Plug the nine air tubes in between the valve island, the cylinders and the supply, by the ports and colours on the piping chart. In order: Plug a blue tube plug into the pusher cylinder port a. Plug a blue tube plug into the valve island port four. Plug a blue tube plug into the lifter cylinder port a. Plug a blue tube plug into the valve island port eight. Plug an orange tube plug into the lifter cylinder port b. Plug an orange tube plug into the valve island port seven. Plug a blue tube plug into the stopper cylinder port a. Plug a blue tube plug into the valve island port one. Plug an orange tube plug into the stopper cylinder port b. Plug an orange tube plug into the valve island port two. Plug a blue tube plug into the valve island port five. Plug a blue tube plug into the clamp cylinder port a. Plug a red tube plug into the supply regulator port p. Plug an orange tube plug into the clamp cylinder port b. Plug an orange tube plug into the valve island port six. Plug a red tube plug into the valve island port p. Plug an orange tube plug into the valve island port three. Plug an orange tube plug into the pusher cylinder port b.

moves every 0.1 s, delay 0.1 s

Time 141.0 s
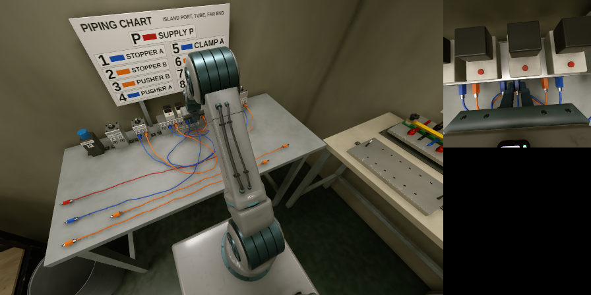C550 R464647422483592536591500542013e497541334 E476549

R500500500
R500500499
hold
hold
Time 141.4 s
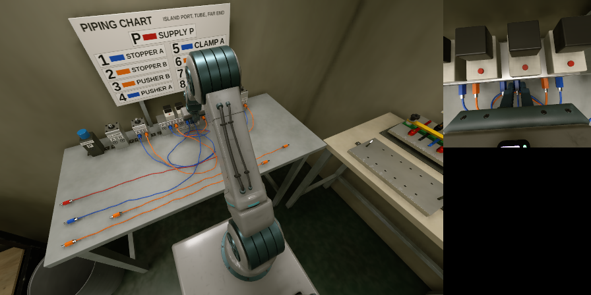C550 R464647422483591538591500542013e498540333 E476549

hold
R500500500500500500510
R500498500500500500507
R502491496
R504483489500500500505
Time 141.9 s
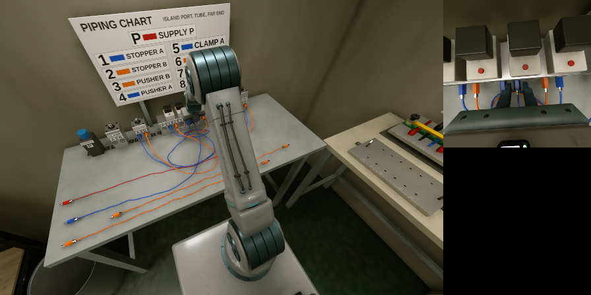C550 R464646422483591538591500542020e498540333 E476549

R505478476500499500500
R503479465500498500500
R496484455500495500500
R486491451499491500500
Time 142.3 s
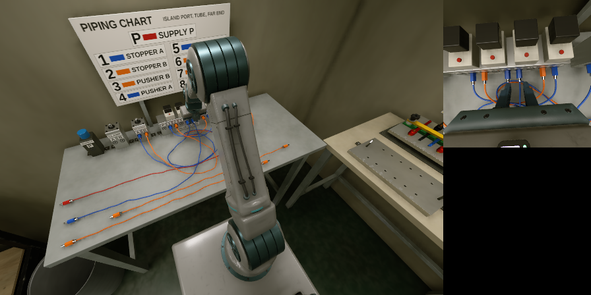C550 R465639413482591538590500543025e501533324 E476549

R474496452499486500500
R467499455500482500500
R463500457500481500500
R462501458500481500500
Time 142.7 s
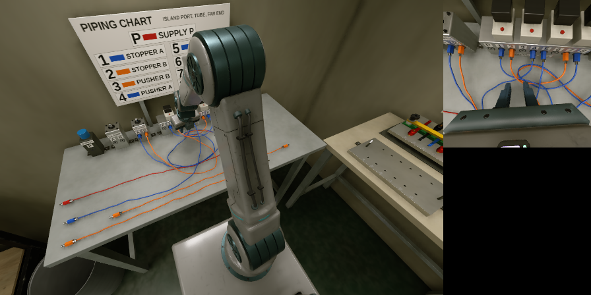C550 R456636393475591534581500559025e503527313 E476549

R461501459499481500500
R461501459499481500500
R461501459500481500500
R461501459500482500500
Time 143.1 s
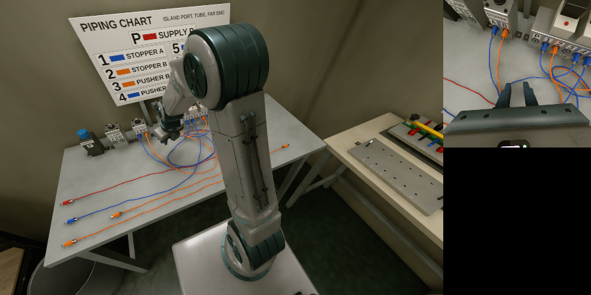C550 R440636376468591526562500579025e503526309 E476549

R461501459499482500500
R461501460499481501500
R461501459500481501500
R462501459500481500500
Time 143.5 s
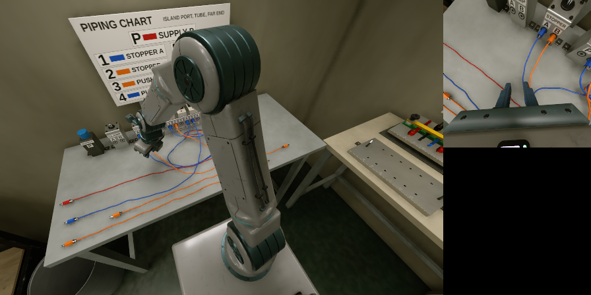C550 R424637359462591516538500592025e499526308 E476549

R461502458500481500500
R462502460500481500500
R462501459499481500500
R462500459499481501500
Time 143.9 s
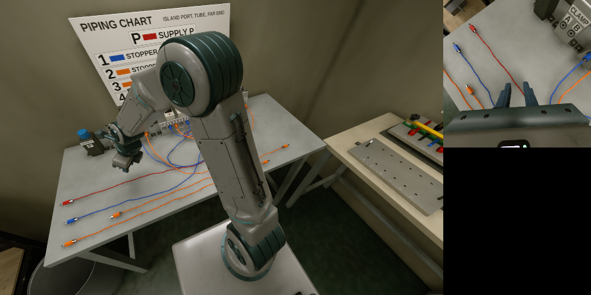C550 R408638341459591505512500599025e494528309 E476549

R462501459500482501500
R462501459500482501500
R462501458500481500500
R462502460500481500500
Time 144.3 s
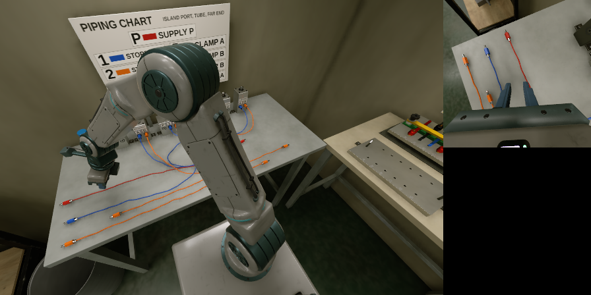C550 R392638324459591494485500599025e485532311 E476549

R462504460500483500500
R463507461499486500500
R468512466499490500500
R474517474500494501500
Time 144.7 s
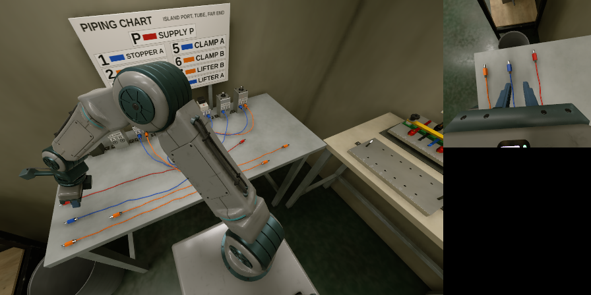C550 R376640307462591484462500592025e473539312 E476549

R483517484
R490514492
R496510497
R498507499500500500500
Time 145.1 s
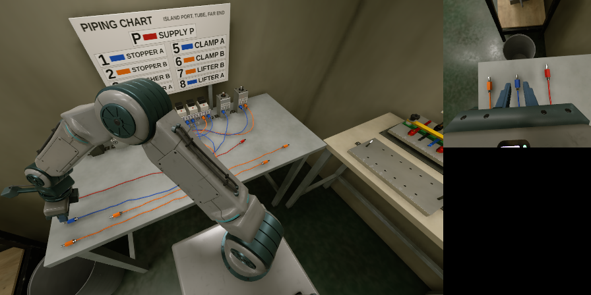C550 R368646300462591482457500590025e464545311 E476549

R499504500
R499502500
R500501500
hold
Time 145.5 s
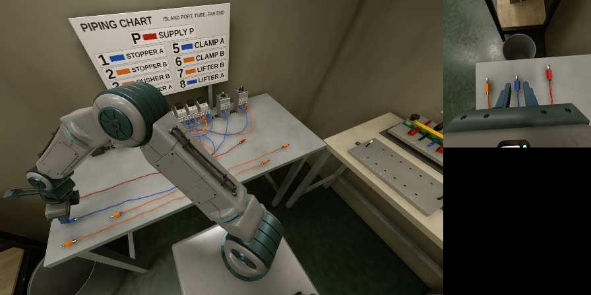C550 R367649299462591482457500590025e463547311 E476549

hold
R501510500500501500500
R501519500500502500500
R501521500
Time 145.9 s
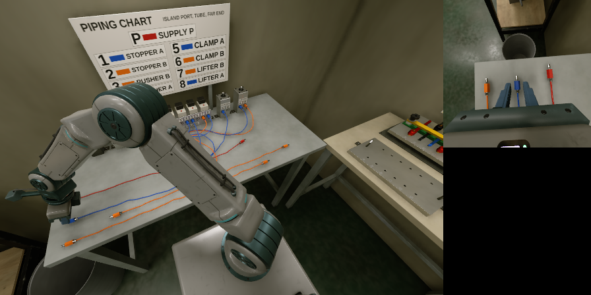C550 R367651299462591482457500590025e462547311 E476549

R501515500
R502510500
R500507500
hold
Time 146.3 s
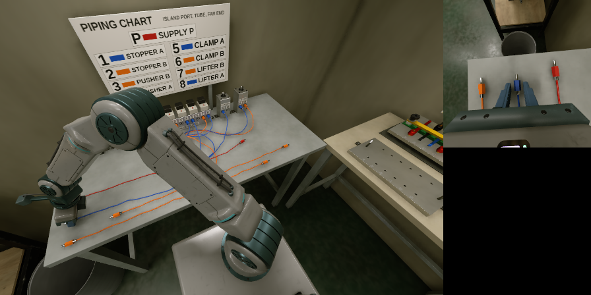C550 R368657299462591482458500591025e460550312 E476549

hold
R500501500500500500475
hold
hold
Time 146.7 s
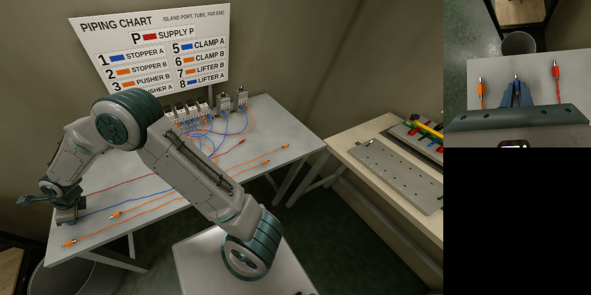C550 R367657299462591482458500591013e460550312 E476549

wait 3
R503488502500501500500
R506476504500502500500
R509465508500508500500
R510465513500514500500
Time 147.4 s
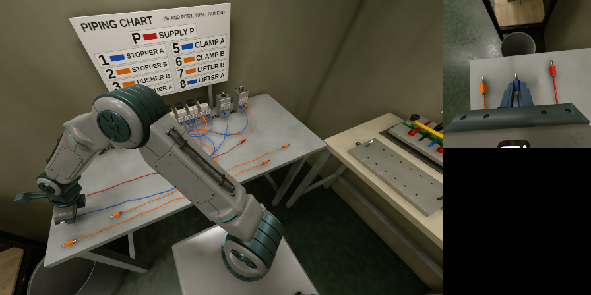C550 R369653300462591483459500591013e463547311 E476549

R509471517500517500500
R509478521500518500500
R508486525500519500500
R508491526500520500500
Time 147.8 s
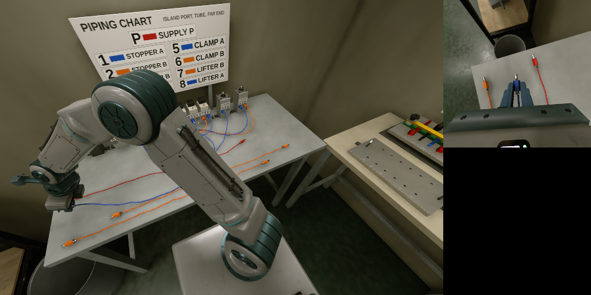C550 R372641307459591492481500598013e470539305 E476549

R508495528500519500500
R507498529500519500500
R507499529501519500500
R507500528501519500500
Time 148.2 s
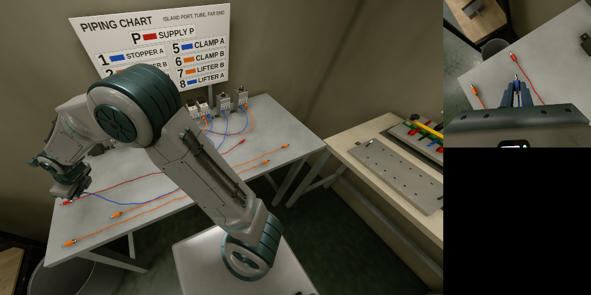C550 R376638318458591503509501600013e472536301 E476549

R507499528501519499500
R507499529500520499500
R507500529500520500500
R507500529500519500500
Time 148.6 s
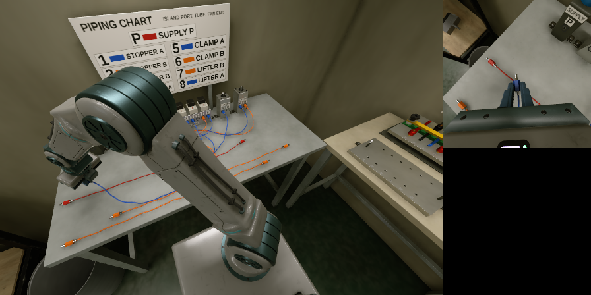C550 R378638330461591515536500593013e471536297 E476549

R507499530501519500500e491504491
R507499529501519500500e490505490
R506499528500519500500e489506493
R506500529500519500500
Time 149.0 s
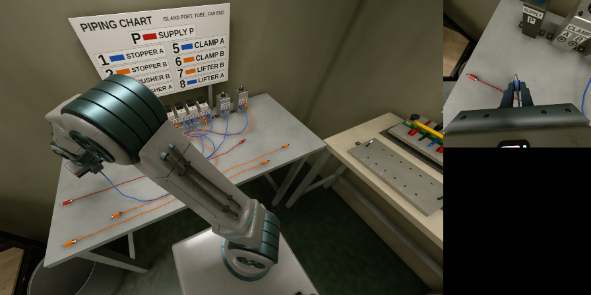C550 R381638342467591525560500580013e467537294 E476549

R506501530500519500500
R505502529501519500500
R504504531501520500500
R501508533500518500500
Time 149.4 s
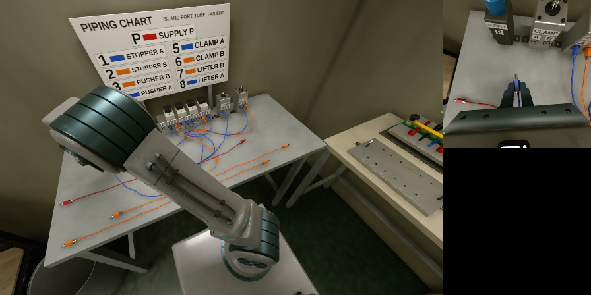C550 R384638354475591533580500560013e462541293 E476549

R497513535500513500500
R494516535500508500500
R493514527
R494509518
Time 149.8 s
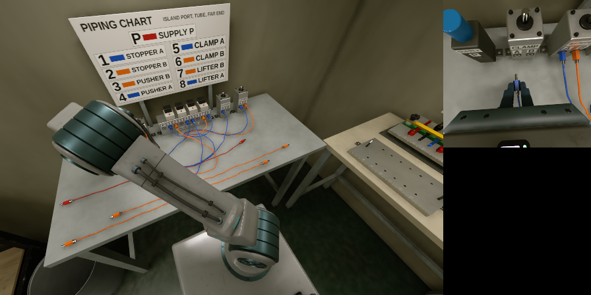C550 R383643368482591537590500543013e454549298 E476549

R496504511
R497502507
R498501504
R499501502
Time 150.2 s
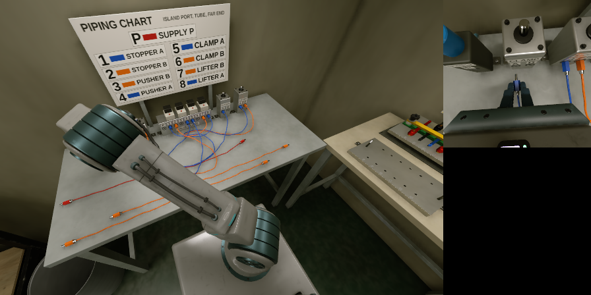C550 R381646374482591538590500543013e452554302 E476549

hold
hold
hold
R499500504
R497500508500501500500
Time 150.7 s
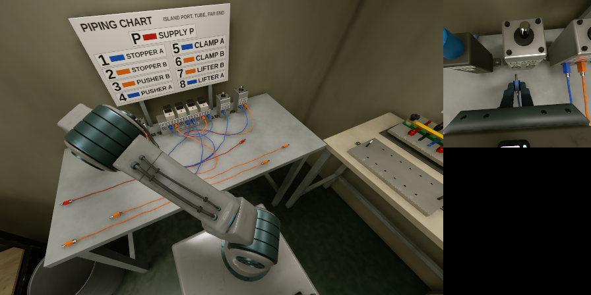C550 R380646375482591538590500543013e452554302 E476549

R497501508
R498501506
R498501505
R498502505
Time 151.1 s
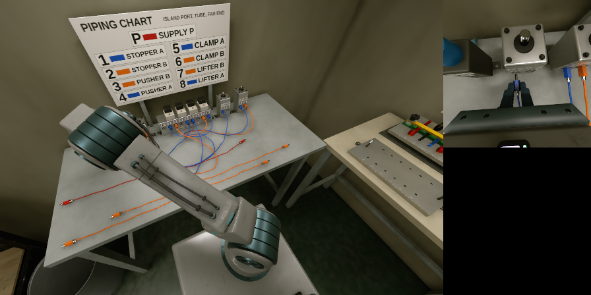C550 R379647378483591538591500542013e451556304 E476549

R498501505
R498499505
hold
R498500503
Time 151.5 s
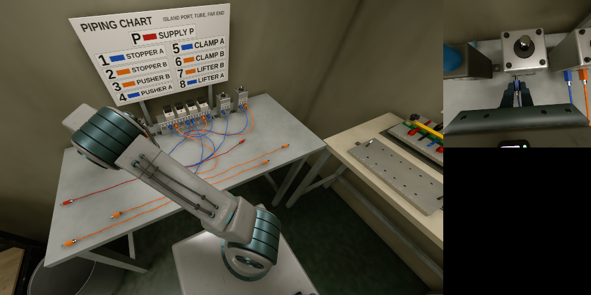C550 R378647379483591538591500542013e450558306 E476549

hold
hold
hold
R498500504
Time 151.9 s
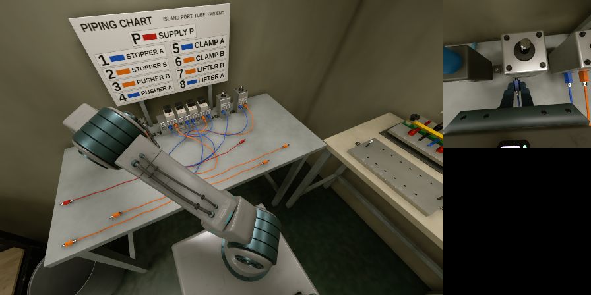C550 R378647380483591538591500542013e450558306 E476549

R497500507
R496500509
R495500510
R496500512
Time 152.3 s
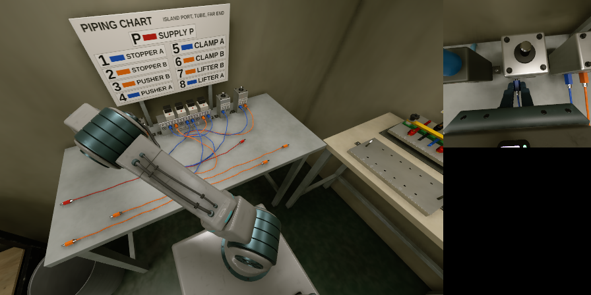C550 R378647381484591537591500542013e449559308 E476549

R496500509
R497500509
hold
hold
R498500504
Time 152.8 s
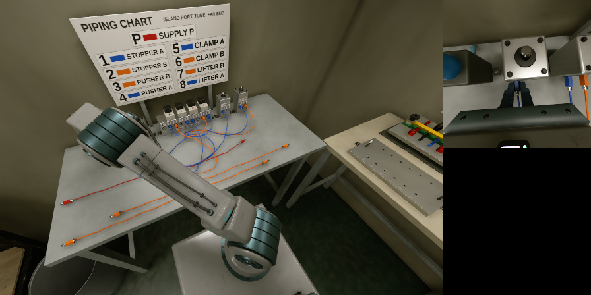C550 R377647382484592536591500542013e449560309 E476549

R500500501
R501500500
R501500500
hold
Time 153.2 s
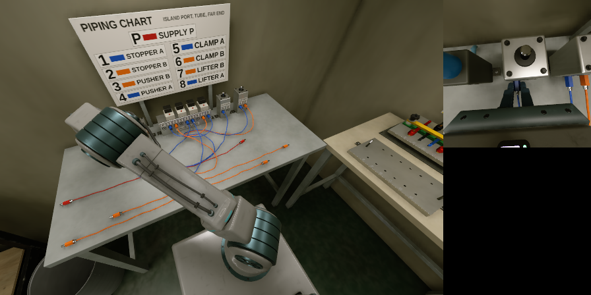C550 R378647381482591537591500542013e450559308 E476549

R501500500
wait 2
R500500500500500500510
R501499500500500500507
R502491496
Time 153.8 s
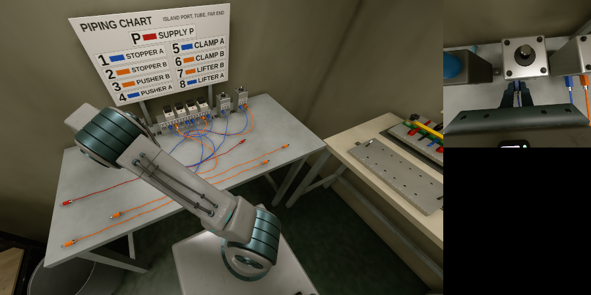C550 R377647381482591538591500542015e450559307 E476549

R504482489500499500505
R504477476500497500500
R504478466500493500500
R500485465500488500500
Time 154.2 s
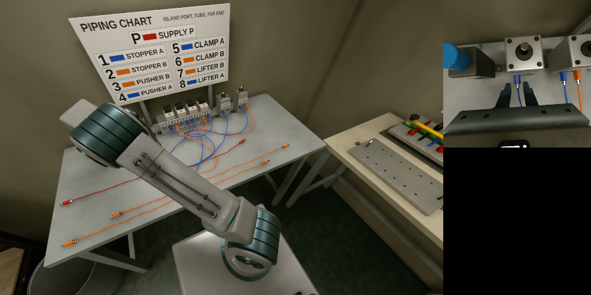C550 R379641377482591537590500544025e453554304 E476549

R498492470500483500500
R495497475500481499500
R493498477500480500500
R491499476500480500500
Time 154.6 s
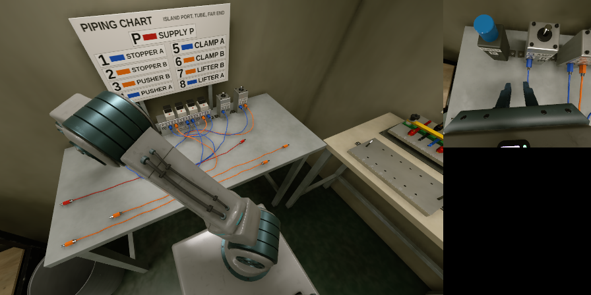C550 R378637364474591533578500562025e459546299 E476549

R491500477499481500500
R490499477499481500500
R489500478500481500500
R489501477500480500500
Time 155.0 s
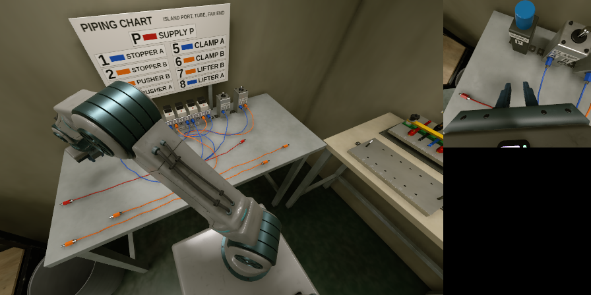C550 R374636354466591524558500582025e463543302 E476549

R488501477500480500500
R489501478499480500500
R488501478499481500500
R488502478500481500500
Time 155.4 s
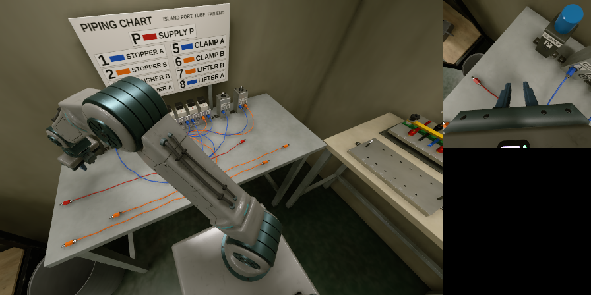C550 R369637344461591514532500595025e465543306 E476549

R488502478500480501500
R489501478500480501500
R489501478499481500500
R489502477499481500500
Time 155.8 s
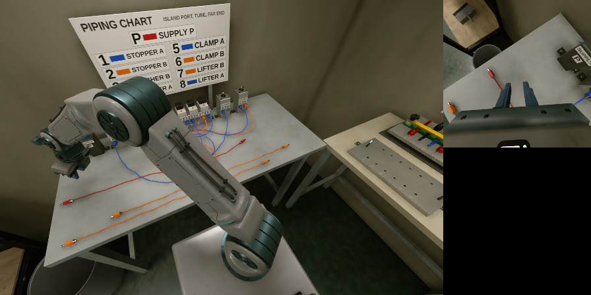C550 R364637335458591502505499600025e465545310 E476549

R488504478500480500500
R489504479500480500500
R489507479500481500500
R487511478499483500500
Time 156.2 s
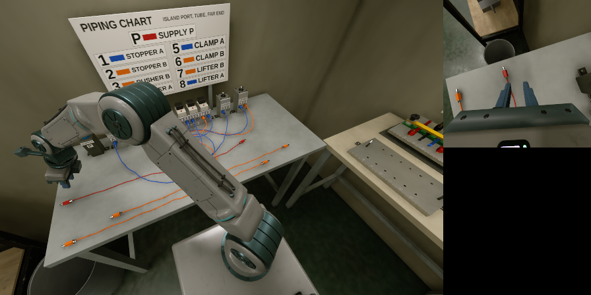C550 R360639326459591490476500597025e462549314 E476549

R487515478499485500500
R488517483500490500500
R492515490
R496511496
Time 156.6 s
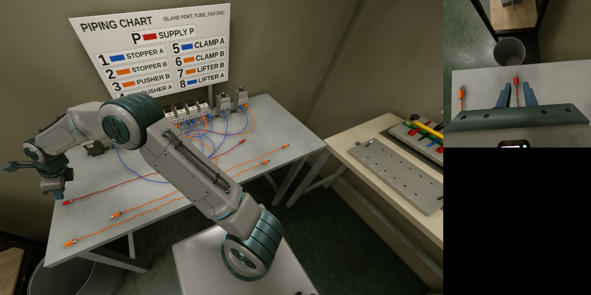C550 R355644318463591482456500590025e457556317 E476549

R498507499
R499505500
hold
R500501500
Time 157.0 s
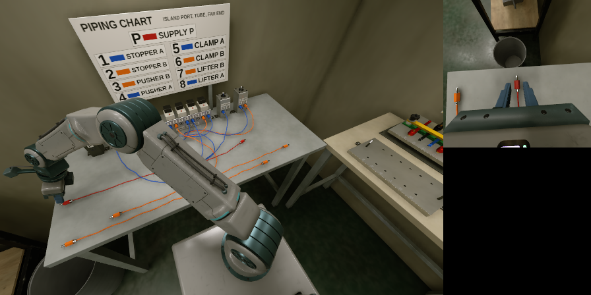C550 R353648316462591482456500590025e455558317 E476549

hold
hold
R500511500500501500500
R501520499
R501522499500501500500
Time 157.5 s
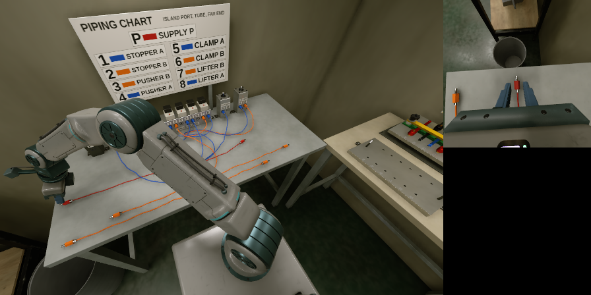C550 R353650316462591482457500590025e454559317 E476549

R501515500
R501510500
R500506500
R500503500
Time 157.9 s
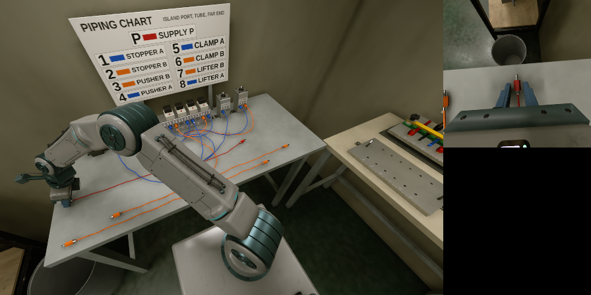C550 R353657316462591482457500590025e453562317 E476549

R500501500
R500501500500500500475
hold
hold
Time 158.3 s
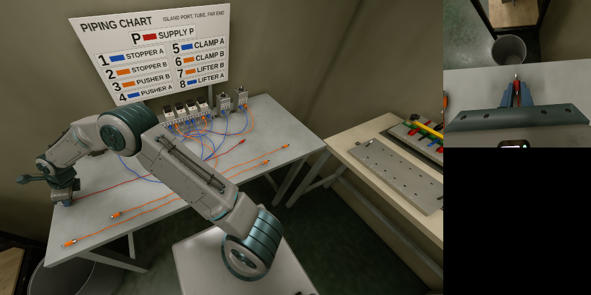C550 R353658316462591482457500590014e453562318 E476549

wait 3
R501489501500501500500
R503476503500503500500
R505469505500509501500
R506473506500515500500
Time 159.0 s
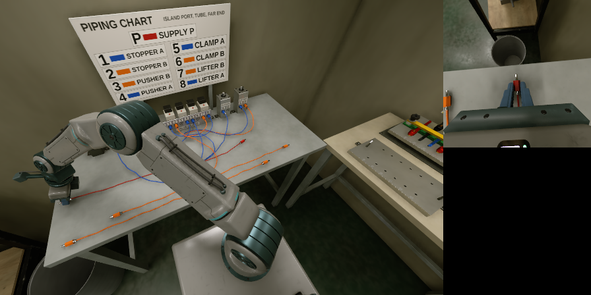C550 R354653317462591483459500591013e455559317 E476549

R505478507500518500500
R504482509500519500500
R505485512500519500500
R505488514500519500500
